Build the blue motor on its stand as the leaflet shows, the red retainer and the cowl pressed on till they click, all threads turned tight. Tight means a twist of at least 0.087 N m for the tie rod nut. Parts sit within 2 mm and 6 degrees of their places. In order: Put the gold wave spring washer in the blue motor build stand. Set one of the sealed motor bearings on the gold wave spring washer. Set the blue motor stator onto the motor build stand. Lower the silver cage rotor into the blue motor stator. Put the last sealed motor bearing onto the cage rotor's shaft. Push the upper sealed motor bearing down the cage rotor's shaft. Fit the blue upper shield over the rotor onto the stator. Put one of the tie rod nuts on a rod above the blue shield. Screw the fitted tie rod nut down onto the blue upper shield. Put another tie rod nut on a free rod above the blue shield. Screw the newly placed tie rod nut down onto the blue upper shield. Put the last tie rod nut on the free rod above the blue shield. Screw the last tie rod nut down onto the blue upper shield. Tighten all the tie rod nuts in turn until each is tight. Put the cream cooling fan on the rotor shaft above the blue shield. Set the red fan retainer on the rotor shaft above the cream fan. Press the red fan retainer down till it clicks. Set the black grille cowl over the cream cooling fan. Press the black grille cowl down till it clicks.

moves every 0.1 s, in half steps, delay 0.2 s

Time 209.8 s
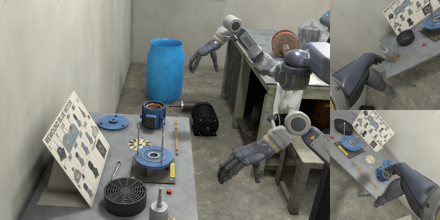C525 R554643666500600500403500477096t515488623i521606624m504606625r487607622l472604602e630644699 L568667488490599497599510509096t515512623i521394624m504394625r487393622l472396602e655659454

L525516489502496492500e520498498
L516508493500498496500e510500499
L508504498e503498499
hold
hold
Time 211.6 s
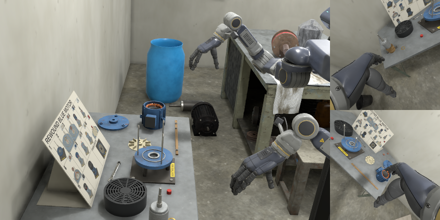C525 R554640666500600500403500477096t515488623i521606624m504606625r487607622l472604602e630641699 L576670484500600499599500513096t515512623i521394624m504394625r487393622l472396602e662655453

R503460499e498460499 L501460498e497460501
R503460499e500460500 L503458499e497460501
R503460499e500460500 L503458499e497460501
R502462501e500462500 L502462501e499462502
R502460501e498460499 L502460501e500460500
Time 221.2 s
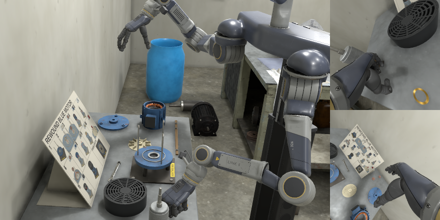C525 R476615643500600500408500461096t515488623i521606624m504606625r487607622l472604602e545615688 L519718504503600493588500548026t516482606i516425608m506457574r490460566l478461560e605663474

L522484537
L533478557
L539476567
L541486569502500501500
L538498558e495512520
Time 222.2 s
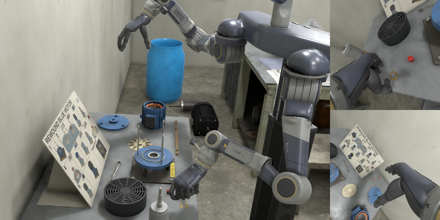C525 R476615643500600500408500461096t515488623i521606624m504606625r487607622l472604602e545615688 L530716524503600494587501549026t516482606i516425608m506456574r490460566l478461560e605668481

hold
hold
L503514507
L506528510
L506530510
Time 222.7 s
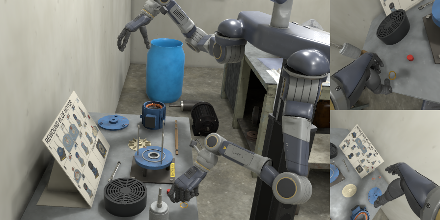C525 R476615643500600500408500461096t515488623i521606624m504606625r487607622l472604602e545615688 L530718524503600494587500549026t516482606i516425608m506457574r490460566l478461560e605668481

L504524505
L503516502
L503510499
hold
hold
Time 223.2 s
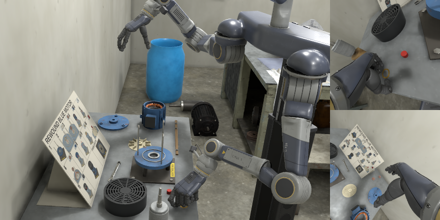C525 R476615643500600500408500461096t515488623i521606624m504606625r487607622l472604602e545615688 L530725526503600494587500549026t516482606i516425608m506457574r490460566l478461560e605669483

hold
hold
L503500499
L503502499
hold
L503502499
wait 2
Lt500496500i500504500
Lt500495500i500505500
hold
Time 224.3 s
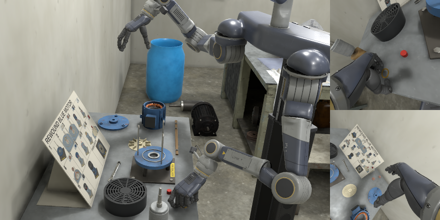C525 R476615643500600500408500461096t515488623i521606624m504606625r487607622l472604602e545615688 L531726526503600494587501549026t516482606i516425607m506457574r490460566l478461560e605669483

Li500505501
Li500504501
Li500504501
Lt501497500i501505500
Lt501496500i501505500
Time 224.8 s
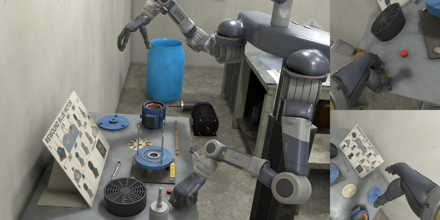C525 R476615643500600500408500461096t515488623i521606624m504606625r487607622l472604602e545615688 L530726526503600494587501549017t516477606i517432608m506457574r490460566l478461560e605669483

Lt501496500i501505500
Lt500499499i500501499
Lt500497498i500504498m500500497r500500498l501500498
Lr500500497l501500497
L501500498t500496499m500500497
Lm500500497r500500497l501500497
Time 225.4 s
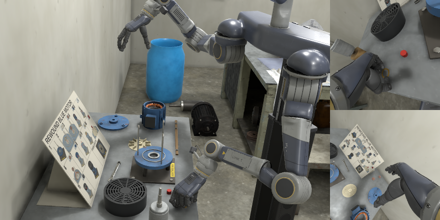C525 R476615643500600500408500461096t515488623i521606624m504606625r487607622l472604602e545615688 L531726526503600494587500549015t517475607i517434607m506456573r490460565l479461559e605669483

hold
Lm500500497r500500497l500500498
Lm500500497r500500497l500500498
hold
Lm500500497r500499498l500499498
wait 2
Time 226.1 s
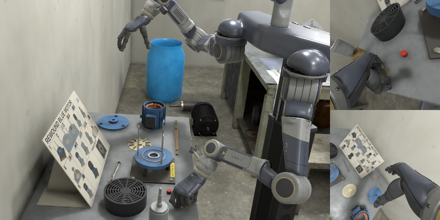C525 R476615643500600500408500461096t515488623i521606624m504606625r487607622l472604602e545615688 L531726526503600494587500549014t517475607i517434608m506456567r490460559l479461554e605669483

L500478500m500499499r500499499l500499499
L495450504500502500500
L481430516500506500500
L467418527500508500500t500497498i501505499r499499499
L457414533500510500500e447508531
L452416534500514500500e425494520
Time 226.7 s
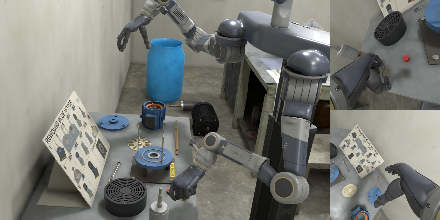C525 R476615643500600500408500461096t515488623i521606624m504606625r487607622l472604602e545615688 L528717528503600494588500547015t517475607i517434608m506455565r490459558l478459552e603670484

L446418535500516500500e411478512
L443418536500516500500e406466509
L444420539501518503500e406458509
L448420544501520503500e409454511
L451422550500518500500e413450520
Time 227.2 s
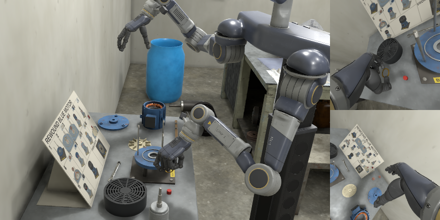C525 R476615643500600500408500461096t515488623i521606624m504606625r487607622l472604602e545615688 L514694537503600493593499536015t517474607i518434608m506455565r489458557l478459552e582666490

L453424558502516501500e418448532
L462434571502510501500e424450545
L475446581e431454561
L491468593499492502500e444462578
L505492596499482502500e460474590
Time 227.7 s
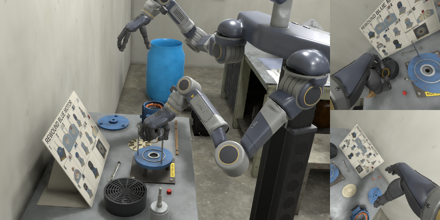C525 R476615643500600500408500461096t515488623i521606624m504606625r487607622l472604602e545615688 L500673553502600494598499521015t517474607i518434609m506455565r489458557l478459552e559653497

L513526587502474501500e481492586
L516558568502474501500
L511584537499484502500
L506598510
L504598498502498501500
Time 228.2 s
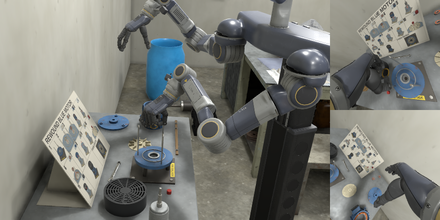C525 R476615643500600500408500461096t515488623i521606624m504606625r487607622l472604602e545615688 L500673575503600494594499535015t517474607i518434609m506455565r489458557l478459552e550648519

L502588497e522526494
L503568499
L503546499
L503526499
L503512499
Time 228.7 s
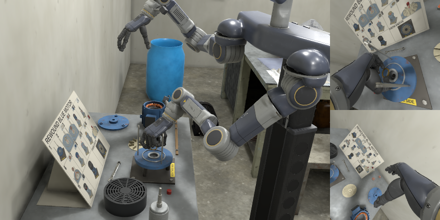C525 R476615643500600500408500461096t515488623i521606624m504606625r487607622l472604602e545615688 L501700578503600494592500540015t517474607i518434609m506455565r489458557l478459552e556656520

hold
hold
hold
hold
L504512500498502503500
L506522501495502504500
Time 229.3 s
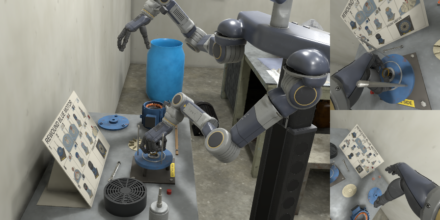C525 R476615643500600500408500461096t515488623i521606624m504606625r487607622l472604602e545615688 L501704578503600494592500540015t517474607i518434609m506455565r489458557l478459552e558657520

L505516499495500504500
hold
hold
hold
hold
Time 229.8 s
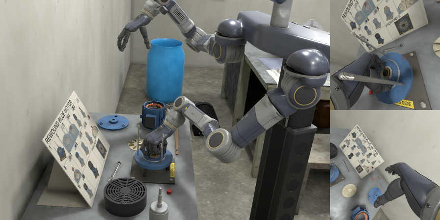C525 R476615643500600500408500461096t515488623i521606624m504606625r487607622l472604602e545615688 L501707578500600491592504539015t517474607i518434608m506455565r489458557l478459552e558658521

Lt499499499i500503498
Lt499500500i500501500
Lt500502500i500498500
L503498499t500503500i500497500
Lt500505500i500495500
Lt499507500i499492500m500501502r500500502l500500502
Lm500501505
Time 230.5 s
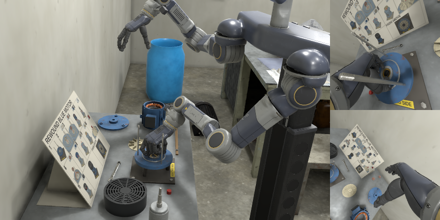C525 R476615643500600500408500461096t515488623i521606624m504606625r487607622l472604602e545615688 L501707578500600491592503539017t517476607i517432608m506455565r489458557l478459552e558658521

Li499496499m500500506r500501506l501503503
Lt500499500m500500506r500500504l501502504
Lt500499500m500500505r500500504
L503490499r500500502
L503474499r500500502l500500502
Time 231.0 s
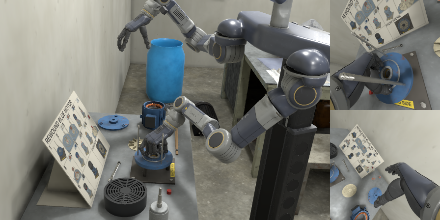C525 R476615643500600500408500461096t515488623i521606624m504606625r487607622l472604602e545615688 L501707578500600491592503539027t516482607i516425608m506456571r490459562l479461556e558658521

L503452499m500500501
L503432499r500500502l500500502e479478499
L503418499r500501501e474472501
L501410498e472468504
L503408499l501500500
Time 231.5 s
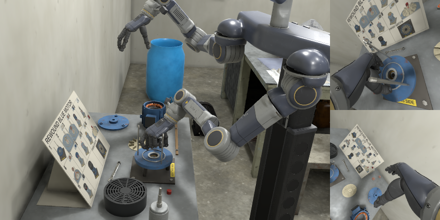C525 R476615643500600500408500461096t515488623i521606624m504606625r487607622l472604602e545615688 L501698578500600491592504539026t516481607i516425607m506456574r490459565l478461559e556656521

L503406499
L503412499
L503424499
L503446499
L503476499
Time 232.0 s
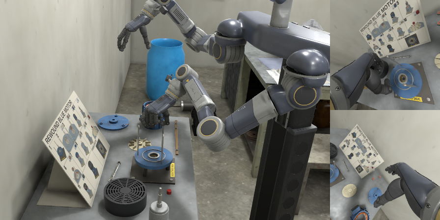C525 R476615643500600500408500461096t515488623i521606624m504606625r487607622l472604602e545615688 L501675578500600491592504539026t516481607i516425607m506456574r490460566l479461559e549647522

hold
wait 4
L504500498
hold
hold
hold
